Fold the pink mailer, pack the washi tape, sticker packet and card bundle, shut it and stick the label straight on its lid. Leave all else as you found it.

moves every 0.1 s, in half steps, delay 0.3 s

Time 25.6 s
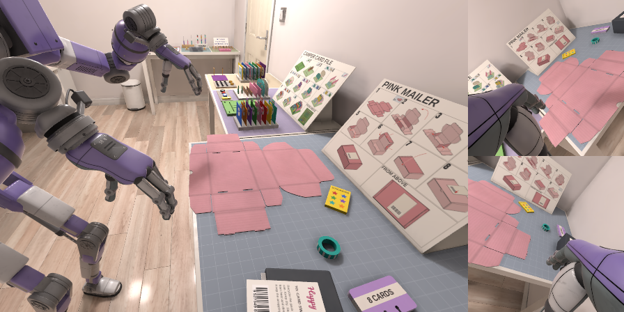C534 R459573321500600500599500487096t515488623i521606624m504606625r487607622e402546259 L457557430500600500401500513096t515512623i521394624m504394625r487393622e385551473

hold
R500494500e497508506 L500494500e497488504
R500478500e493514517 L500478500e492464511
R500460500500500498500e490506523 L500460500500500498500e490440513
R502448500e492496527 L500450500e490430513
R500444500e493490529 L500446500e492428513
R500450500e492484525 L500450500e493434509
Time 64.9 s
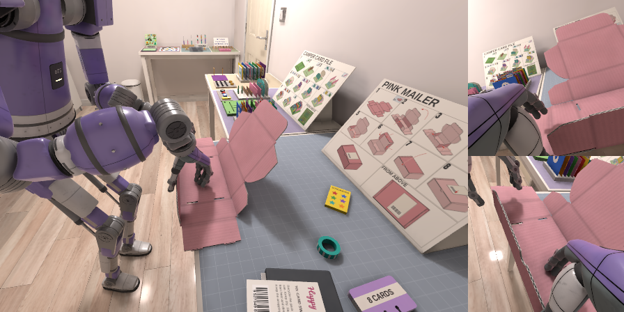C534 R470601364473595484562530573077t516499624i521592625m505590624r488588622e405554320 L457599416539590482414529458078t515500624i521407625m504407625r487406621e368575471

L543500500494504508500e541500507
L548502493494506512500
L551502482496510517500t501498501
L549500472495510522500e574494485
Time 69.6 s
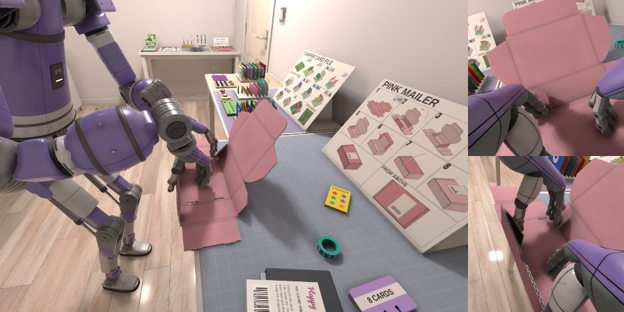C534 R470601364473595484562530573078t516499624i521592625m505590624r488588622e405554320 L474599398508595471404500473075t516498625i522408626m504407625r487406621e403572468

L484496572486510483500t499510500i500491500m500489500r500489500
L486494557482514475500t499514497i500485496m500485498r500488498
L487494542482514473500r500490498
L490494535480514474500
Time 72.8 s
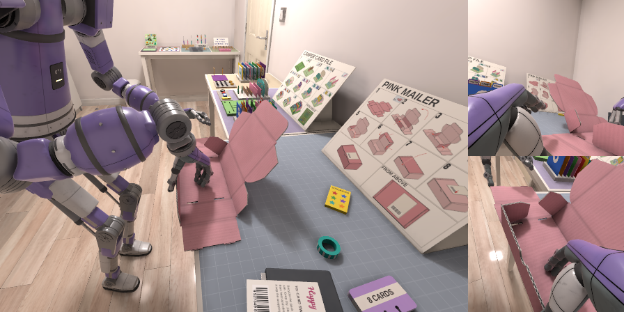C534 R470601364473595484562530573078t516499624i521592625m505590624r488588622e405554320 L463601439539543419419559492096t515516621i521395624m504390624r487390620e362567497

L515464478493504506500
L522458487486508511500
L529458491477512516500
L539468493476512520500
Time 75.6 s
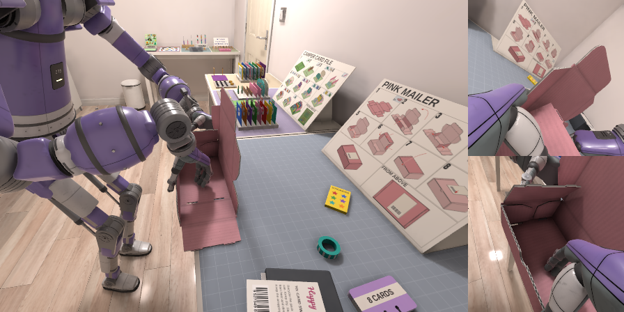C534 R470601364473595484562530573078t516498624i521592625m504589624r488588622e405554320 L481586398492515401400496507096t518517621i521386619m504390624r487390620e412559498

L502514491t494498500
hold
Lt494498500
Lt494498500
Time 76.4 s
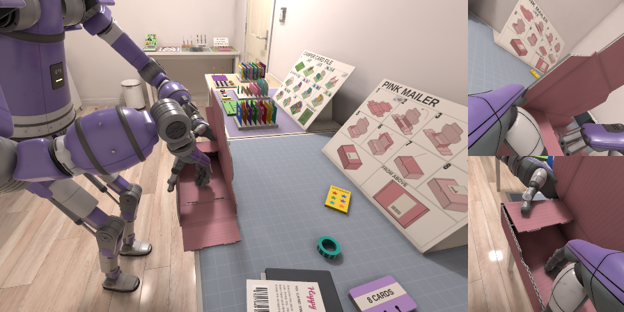C534 R470601364473595484562530573078t516498624i521592625m504590624r488588622e405554320 L481591395492520402400493507096t516516621i521391622m504390624r487390620e414559496

Lt494498500
hold
hold
hold
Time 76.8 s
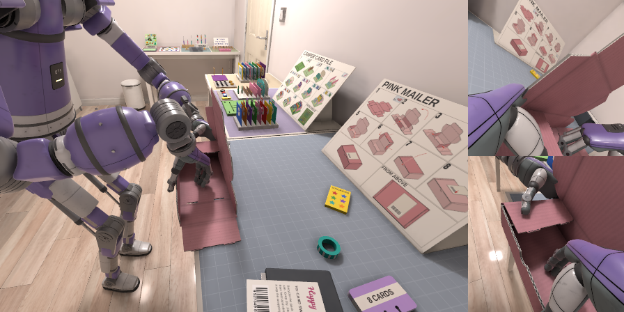C534 R470601364473595484562530573078t516498624i521592625m504590624r488588622e405554320 L481591395492520402400493507096t515515621i521391622m504390624r487390620e414559496

L504508491495500497500
L506512488491500496500
L505514487491500496500e480526468
L505514487491498498500t495498501
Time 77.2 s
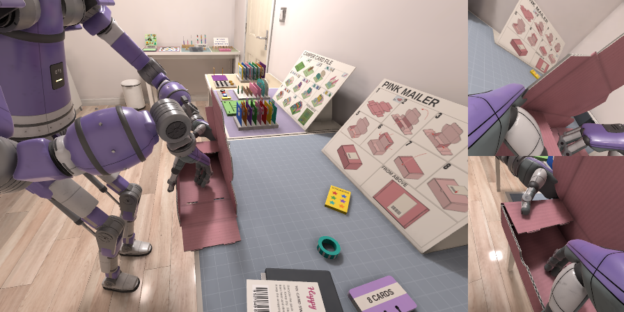C534 R470601364473595484562530573078t516498624i521592625m504589624r488588622e405554320 L481591394492518402400494507096t515515621i521391622m504390624r487390620e413560494

L503516487491498498500
L503516487491500496500t495497501
R485522499496504507500 L498514492493502497500
R478520501496510507500 L493514497498506499500
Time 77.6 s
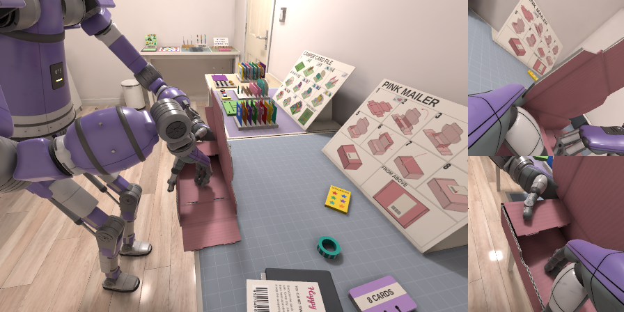C534 R470601364473595484562530573078t516498624i521592625m504590624r488588622e405554320 L482592393492511401400496507096t516517621i521391622m504390624r487390620e411563489

R475508500496518509500t499501500m500502501r500502500 Lt492497500
R477488497496524509500i502502500m500504501r500505500
R488456501499514506500t500499500m500504500r500507500 Lt491499499
R503428505507500503500m500503500 Lt490500499
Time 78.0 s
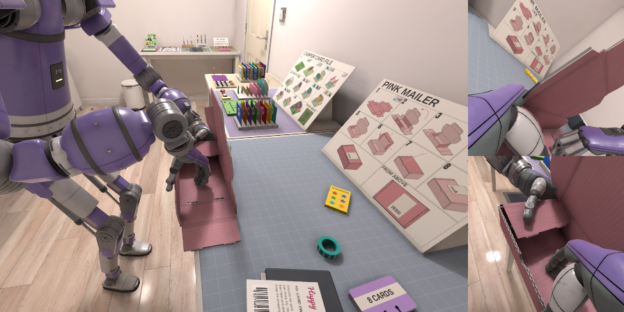C534 R468601364471595486567530567078t515499624i519595625m504590625r488588622e402555319 L482592392489509401401496511096t518515622i521391622m504390624r487390620e411563489

R516440515518488500500r500503500
R520466524526482496500
R520484534530480495500 Lt490501498
R519494545532482497500
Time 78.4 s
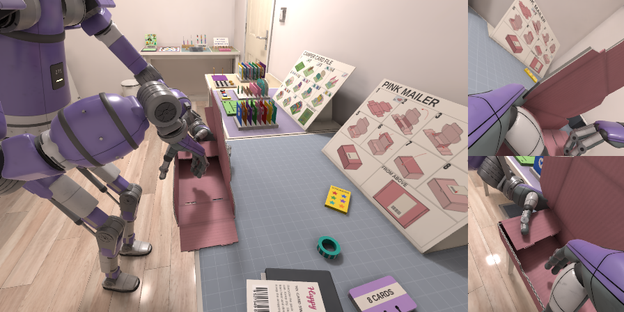C534 R467589366470595493569527567081t515498624i521595625m504595625r488595622e404553318 L482592392489509401401496511096t517514622i521391622m504390624r487390620e412563489

R515512566534484498500 Lt490501498
R508526580533486501500
R502520553518492500500 Lt490501499
hold
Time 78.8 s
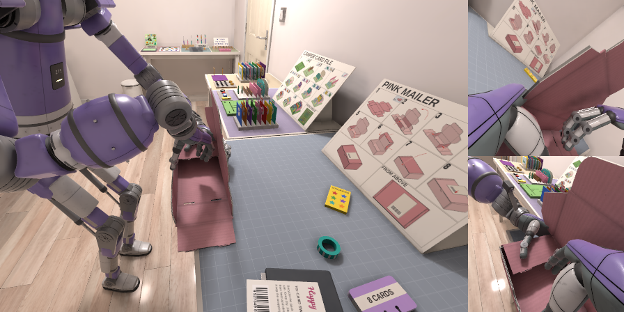C534 R472588378472595512559507581082t515498624i521595625m504595625r488596622e407556323 L482592392489509401401496511096t515515621i521391622m504390624r487390620e412563488

R500502500502502500500 Lt490501498
Lt490501498
R502504500
R502514500
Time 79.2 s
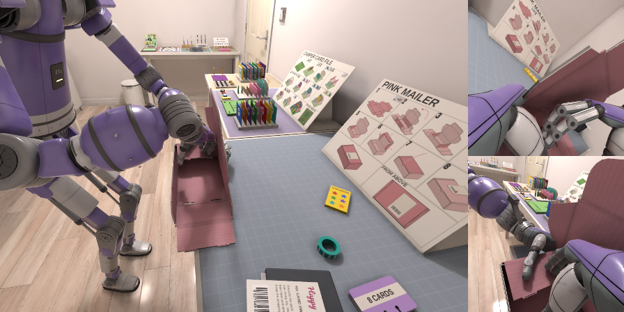C534 R472590385472594519556500583082t515498624i521595625m504595625r488596622e407558327 L482592392489509401401496511096t515516621i521391622m504390624r487390620e412563488

R502524500
R504530499500502500500 Lt491502498
R502532500
R499534504499502502500 Lt492502498
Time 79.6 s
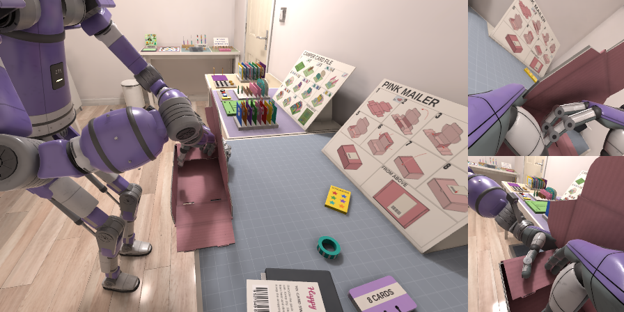C534 R472593385472594520556499583082t515498624i521595625m504595625r488596622e407559327 L482592392489509401401496511096t514516620i521391622m504390624r487390620e412563488

R499532513
R498524517
R495516522 Lt493502498
R495510524i500502500
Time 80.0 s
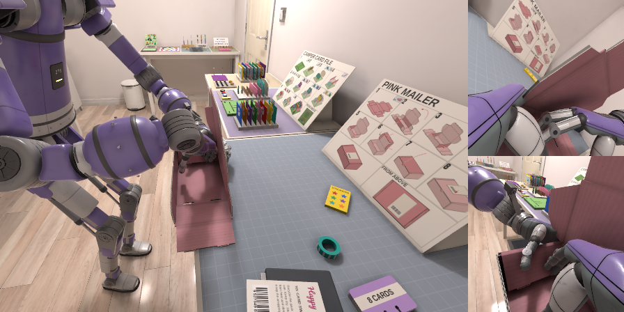C534 R473599386472594520558499582081t515498624i521594625m504595625r488596622e406560329 L482592392489509401401496511096t514518620i521391622m504390624r487390620e412563488

R495504524 Lt494502498
R494502526i501507500 Lt494501499
R494500526i502511499 Lt494500499
R492500527i503515499 L498510499t495500500
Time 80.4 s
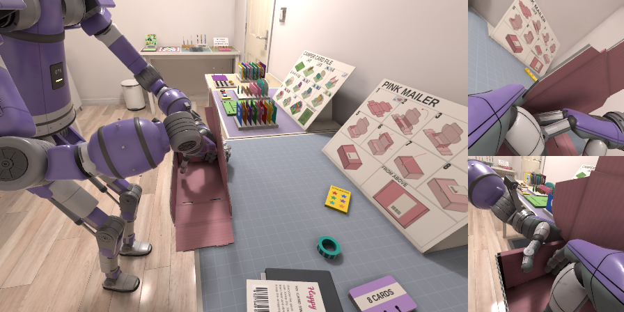C534 R472600389472594520558500581078t515498624i519587626m504595625r488596622e406561331 L481593392489510401401496511096t515520619i521391622m504390624r487390620e411563489

R492500528i506519498
Ri507521497m501501500 Lt495499500
Ri508524496
R495506515501496498500i509526496
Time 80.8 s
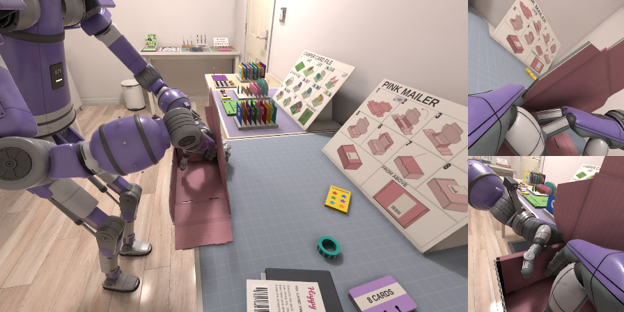C534 R472600392473594519559500581075t515498624i517583626m503594625r488595622e406562332 L481593393489510401401496510096t516523618i521391622m504390624r487390620e411563489

R495510513499496496500i510528495m501502500
R494516510497496497500i508530494m500501500
R494518508497496497500i509531493
R496518499498496499500i509532493
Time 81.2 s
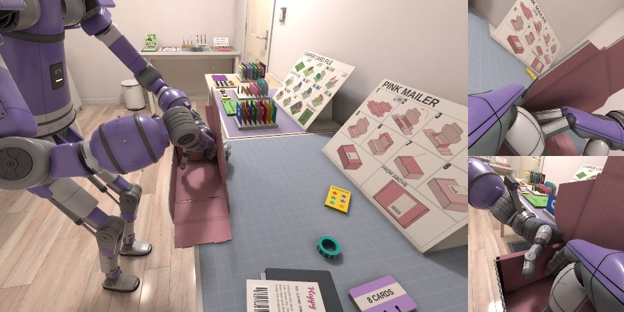C534 R472600392475595519559500581077t515498624i519584626m504595625r488595622e405562332 L481593393489510401401496510096t517522618i521391622m504390624r487390620e411563490

R498516490498496499500i509531492
R499514486496496499500
R501514487496496499500
R502520489496496499500i505520493
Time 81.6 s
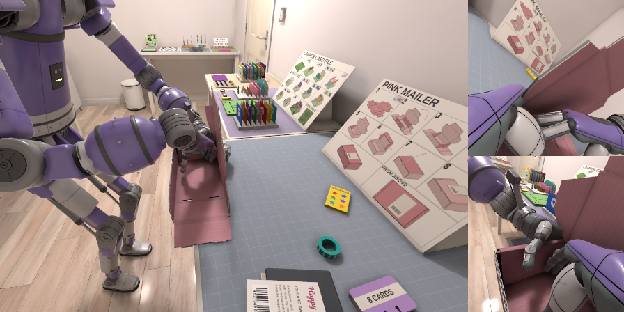C534 R472602389479596517559499581082t515498624i524595626m504596625r488596622e403562330 L481593393489510401401496510096t517522618i521391622m504390624r487390620e411563490

R503524493496498499500i503515495
R501522498i501511496m500499500e496506509
Ri500508497m498499500
R500518500i499505498m498498501r498499500
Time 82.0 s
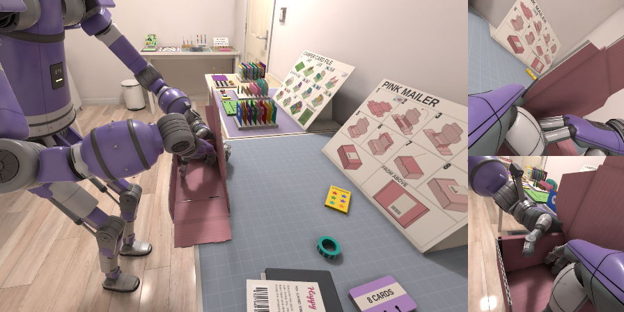C534 R472603386481597516558498582088t515498624i527606623m505596625r489596621e402562329 L481593393489510401401496510096t517522618i521391622m504390624r487390620e412563490

Rt500510501i496503499m498496501r498501500
R498516500t501523501i495493502m499493501
R495508505500500510500t501533499i496485504m499490501
R490500511504500516500t501527499i498485504r499501500
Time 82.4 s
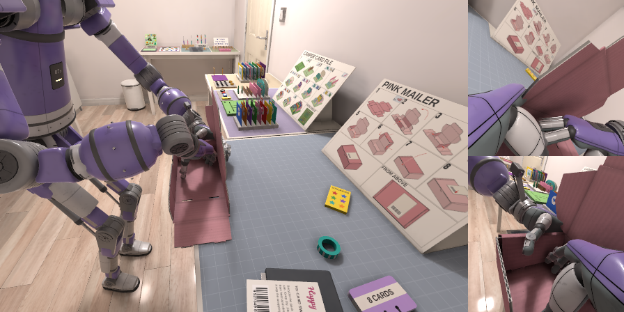C534 R473604386482597516558497582088t515499624i524607623m505596624r489595621e402562330 L481593393489510401401496511096t517522618i521391622m504390624r487390620e412563489

R487492515506500515500t500509499i499486502m500495500r500499500
R488488521505498513500t499477500i500496499m500502500r500493501
R493488522t499470500i501506498m500508500r500499501
R497496515i502512498
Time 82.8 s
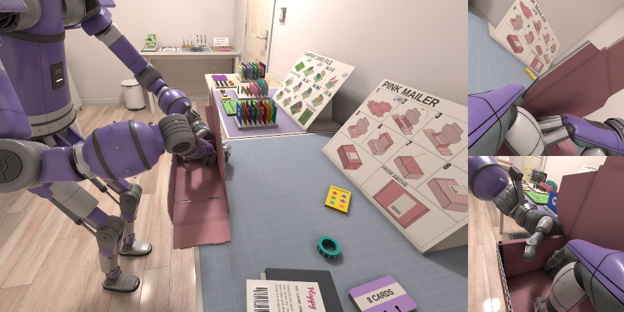C534 R471603389475595519558499581045t516528624i520590627m504587625r487596621e403562331 L481593392489510401401496511096t517522618i521391622m504390624r487390620e412563489

R500500500500500500500i503516498r500503500 L500500500500500500500
R501502498i503518498m500502500
Ri504518497 L501502498
Ri504518497
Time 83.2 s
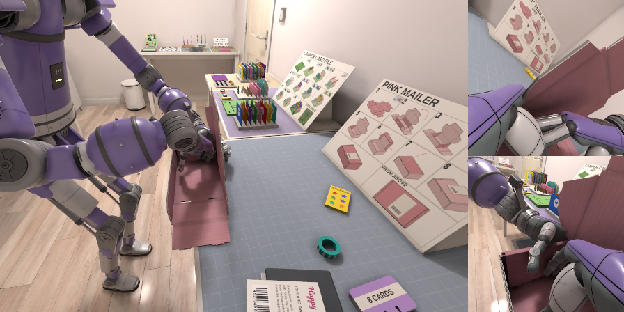C534 R470601390473594519558500581076t515499624i519585626m504594625r487595622e404562331 L481592392489511401401494511096t516522618i521391622m504390624r487390620e412562490

Ri504519497
Ri503519496
R499496521i503520496 L499510494497498497500
R495494540502498501500i503520496 L496516493496498493500
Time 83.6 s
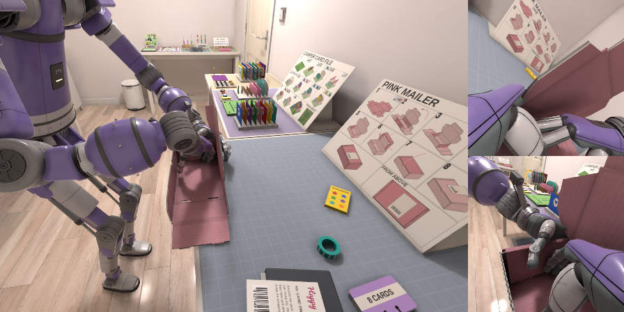C534 R470601390473594519558500581079t515498624i521589626m504595625r487595622e404562331 L481592393488510401401495511096t514522618i521391622m504390624r487390620e412562490

R494492546504496501500i504522495 L494518491496498493500
R492496543i505525495
R493498532i506527494
R497500521i507527494
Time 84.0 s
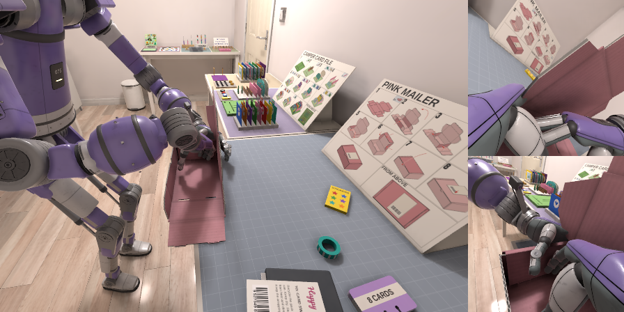C534 R470600394473594519558501581078t515498624i518587626m504595625r487595622e405563333 L482593393490509401401497510096t518522618i521391622m504390624r487390620e411563489

R499504515502496500500i507527493
R500508510500496498500i508526493m501503500
R501512506497496497500i507526492m501503500
R501516506497498495500
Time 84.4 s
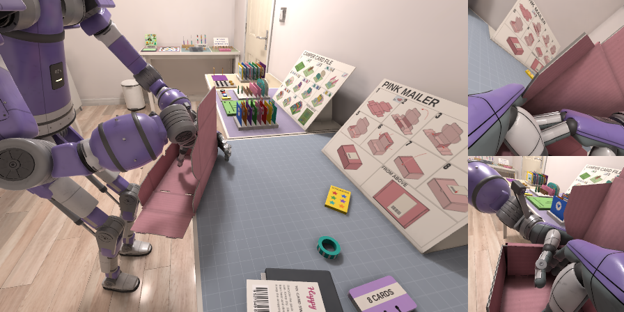C534 R469600396473594519558500581080t515498624i520592626m503594625r487595622e404563334 L482593393490511401401497510096t515522618i521391622m504390624r487390620e411563489

R501516498497498497500
R504514489496498499500i504526492
R506510482496498499500m500499500
R507510478495500497500r499500499
